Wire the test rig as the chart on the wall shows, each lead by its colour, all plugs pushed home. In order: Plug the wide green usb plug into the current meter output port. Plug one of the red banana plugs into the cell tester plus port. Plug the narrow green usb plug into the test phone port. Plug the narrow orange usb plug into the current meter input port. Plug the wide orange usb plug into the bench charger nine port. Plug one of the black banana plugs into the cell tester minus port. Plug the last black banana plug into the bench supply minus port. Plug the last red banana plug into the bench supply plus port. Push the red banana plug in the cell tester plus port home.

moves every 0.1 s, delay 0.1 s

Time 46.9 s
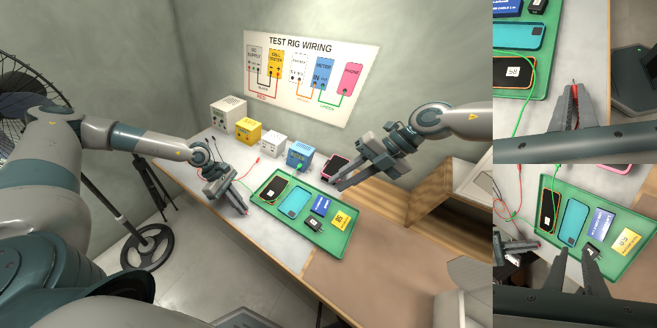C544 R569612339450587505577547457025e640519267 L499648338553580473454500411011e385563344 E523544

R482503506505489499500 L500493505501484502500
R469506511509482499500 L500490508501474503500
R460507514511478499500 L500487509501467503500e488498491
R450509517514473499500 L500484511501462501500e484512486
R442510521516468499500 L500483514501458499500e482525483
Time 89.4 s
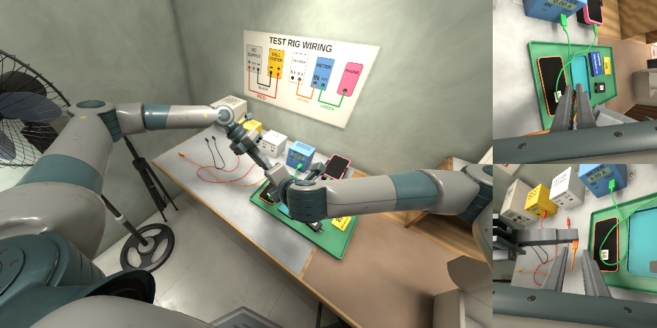C544 R521619354486561578554571455026e615571298 L525625366566569472555429455006e403564353 E523544

hold
hold
R498505505500499500500
R496511511
R495514515
R496514516e494508502
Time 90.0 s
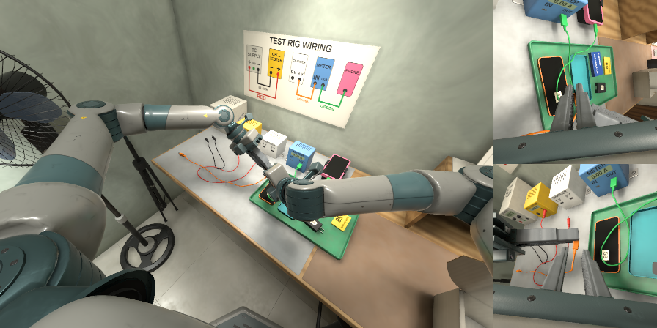C544 R520622357486561578555570455026e614572299 L525625367566569472555430455006e403564353 E523544

R496513515e497508501
R497511513e497506501
R498508509e499506500
Re500503500
R500501501501500500500
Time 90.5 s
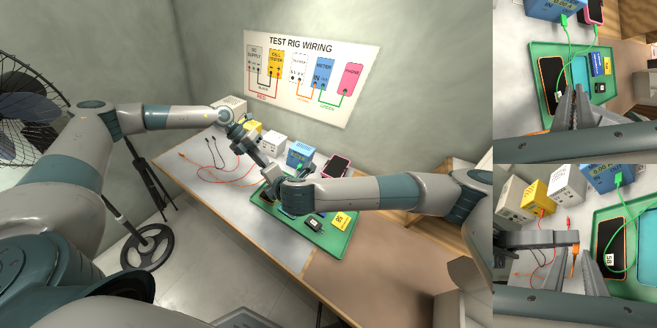C544 R519626362486561578555570455026e612575299 L525625366566569472555429455006e403564353 E523544

R500499500501500500474
hold
hold
hold
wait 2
L501499498500500500520
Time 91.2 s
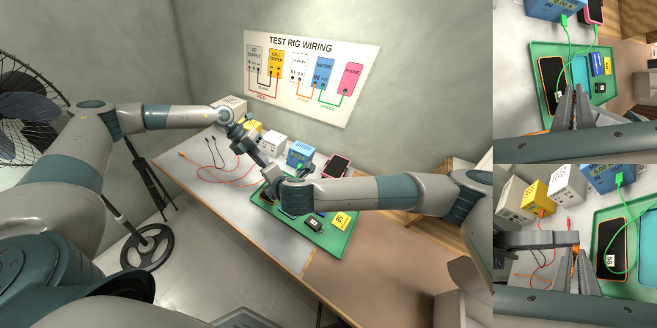C544 R519626362486561578555571455011e612575299 L525625367566569472555430455006e403564353 E523544

hold
hold
hold
L496494500
L489487504
L477478510501500501500
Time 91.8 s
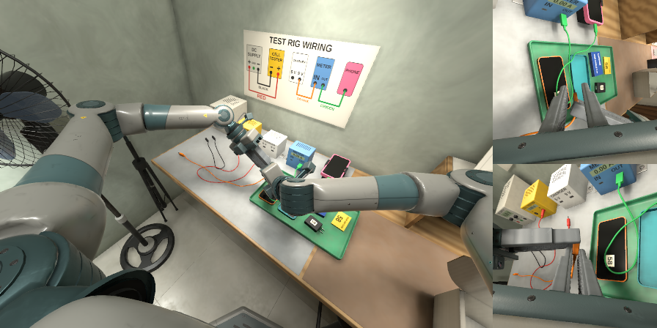C544 R519626362486560578555571455011e612575299 L524624367566569472555429455026e402564353 E523544

L465473518502500503500
R504498502498500497500 L454473525503500507500
R510498509494501491500 L446478533505499513500
R519498519489501484500e485461514 L443482537506499517500
R527501528484502477500e476450519 L443486539507499519500
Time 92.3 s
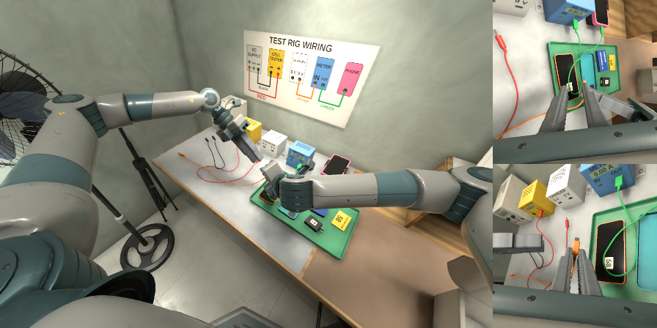C544 R521626365490565576559565452011e611570301 L508615377559577475562437453026e395557350 E523544

R533505534480502472500 L448489536507499518500
R536512536476502469500 L456490530506499516500
R535519534474501469500 L468492522504499512500
R533525530473500471500 L481495513
R528526526477500476500
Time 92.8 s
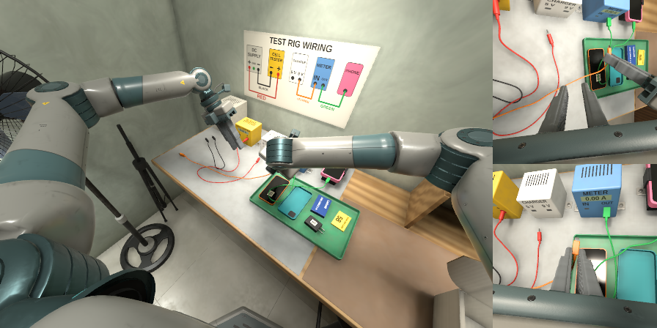C544 R534632378520582553575522438011e596555309 L492612388544588482572453450026e394551349 E523544

R525524523483500483500 L497499501501500502500
R522521522490500490500
R521519521
R518514518
R512509512
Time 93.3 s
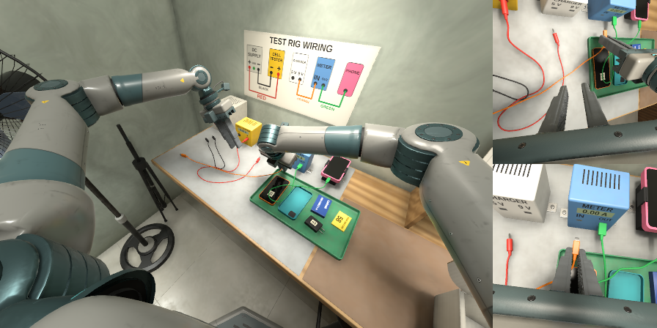C544 R542640386533586539577500436011e587557312 L491612388543589482573454449026e395550349 E523544

hold
hold
hold
hold
hold
R504499503
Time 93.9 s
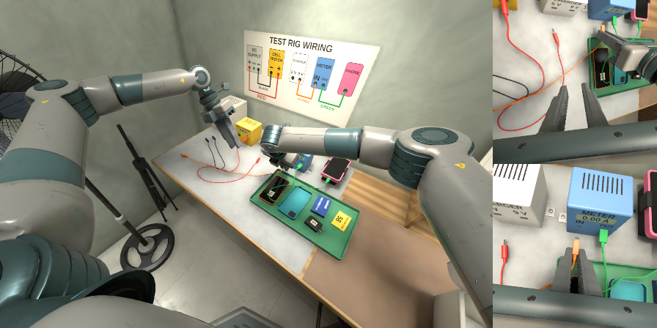C544 R544642389533586540577500436011e587559312 L491612389543589482573454449026e394550349 E523544

R508499508
R511499511
R511499511
R510499510
R509498509
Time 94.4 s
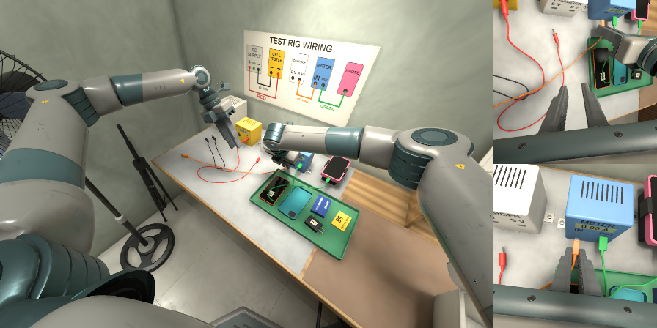C544 R547642392533586539577500436011e587559312 L491612389543589482573454449026e394550349 E523544

R509498508
R509499508
hold
R508499507
hold
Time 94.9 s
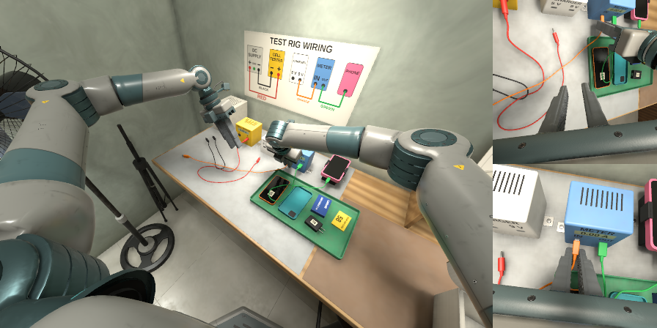C544 R548642395532586539577500436011e587560313 L492612389543589482573454449026e395550350 E523544

R506499505
R503499501 L501499499
R502499499e499498500
R501499498
R500499497
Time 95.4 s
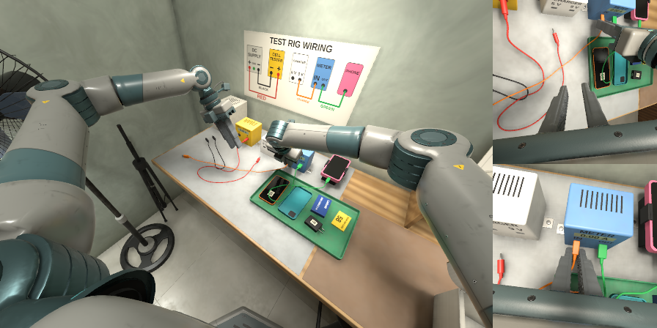C544 R549642395532586539577500436011e587560312 L492612389543589482573454449026e395550349 E523544

hold
hold
hold
hold
R501499498500500500512
hold
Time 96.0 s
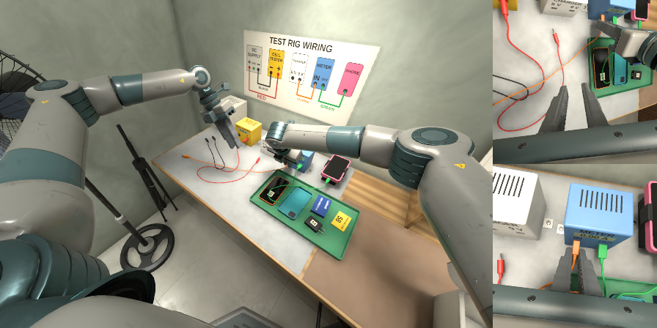C544 R548642394533586540577500437011e587559312 L491612388543589482573454449026e394550349 E523544

R500497498 L499499499500498501500
R496489493 L490502503497492504500
R490478486500500501506 L479506508495483509500e499494499
R484466475502500503500 L465511514491472515500e498492498
R479458464506500505500 L455514518490463519500e497489497
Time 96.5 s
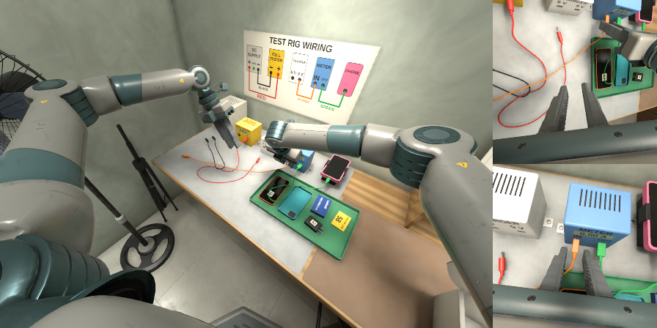C544 R547640393533586540577500437029e587558312 L489613389541589483578456455026e394550348 E523544

R478457454513501511500 L448517521490456521500
R477459448519501517500 L446518522491453522500
R478462442523501523500 L444520523492451522500
R476464438525501528500e557507473 L443521523494449522500
R476466436525500530500e555517472 L442523524496448522500e501497500
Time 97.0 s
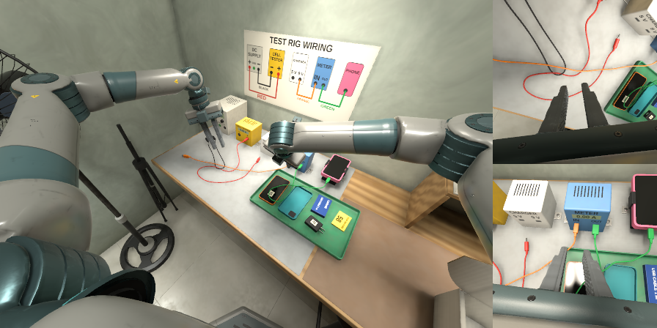C544 R539624378521581554575522438029e601550307 L471619398525596489597476508026e392546347 E523544

R475468436524500531500e548527473 L442524523499447521500e502496501
R478472442520499528500e538531476 L442524524501447520500
R481477451516499524500e530533480 L443525523504447519500
R487484466511499516500e519524487 L444525523506447518500
R493491480506499510500 L446524522508449517500
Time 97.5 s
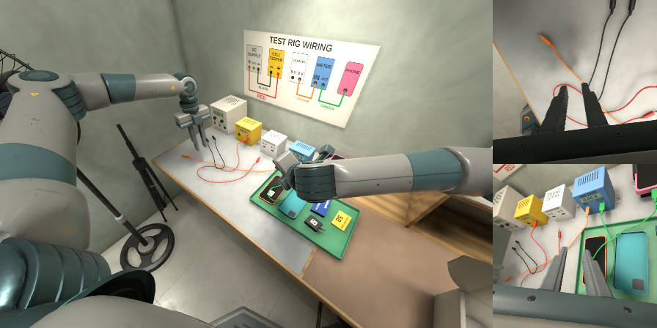C544 R530613356494564576560563451029e618558297 L449628407504600496572500570026e391545347 E523544

L453522519508455515500
L461518516508463512500
R500499498 L474512510506475508500
hold
hold
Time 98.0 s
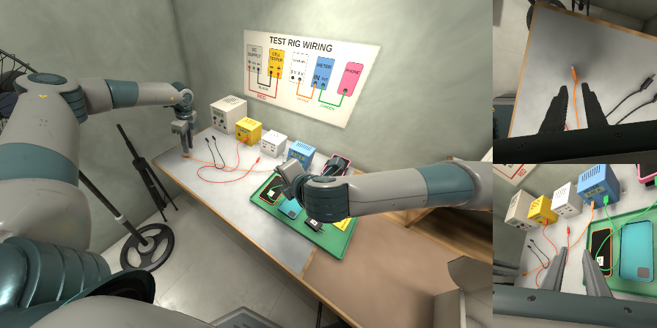C544 R529611351488560579554571455029e621562295 L431638415486599502520501598026e392547347 E523544

hold
hold
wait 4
L501497498
hold
hold
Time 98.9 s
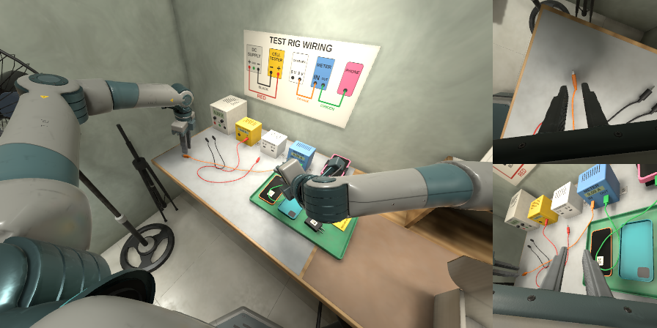C544 R529611351488560579554571455029e621562295 L430638415484599503518500598026e392547347 E523544

hold
hold
L494506500
L488513501500499500500
L483519502
L482521501
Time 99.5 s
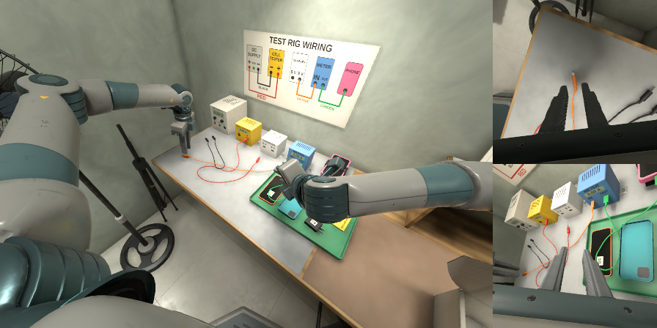C544 R529611351488560579554571455029e621562295 L429639416484599502518500598026e392547347 E523544

L485519501501499501500
L489517500
L492516500
L495514500
L497510500
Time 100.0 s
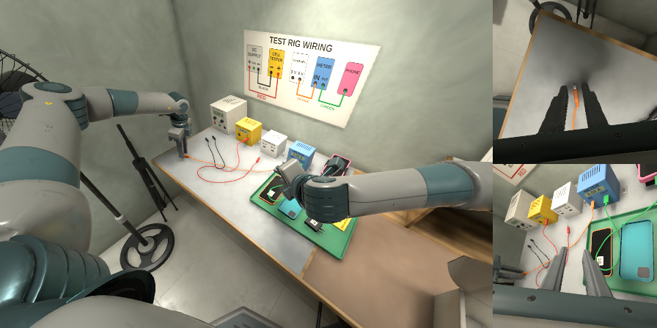C544 R529611351488560579554571455029e621562295 L424647416484599503516500599026e391551347 E523544

hold
hold
L500499498500500500474
hold
hold
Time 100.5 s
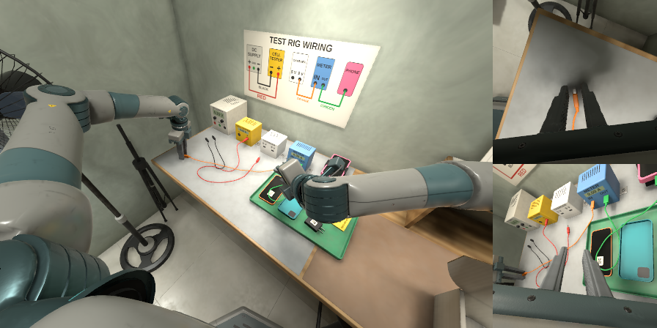C544 R529611351488560579554571455029e621562295 L423650417483599503516500599008e391552347 E523544

hold
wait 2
L501485499
L503472498500501499500
L515458492499505498500
L529453484497510496500e499480498
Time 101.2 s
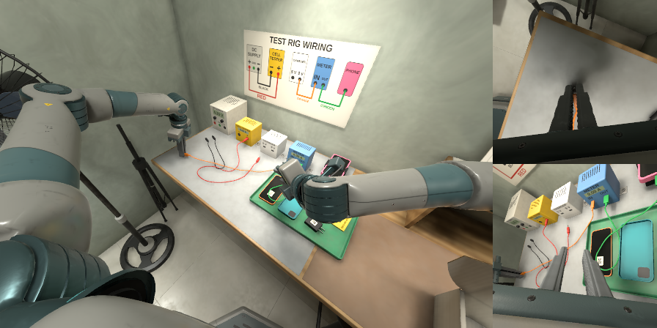C544 R529611351488560579554571455029e621562295 L423644416484599503517500598007e389550346 E523544

L547456476494521491500e501481499
L560464470491530487500
L569471465490538483500
L573475464491541480500
L574478463493543479500
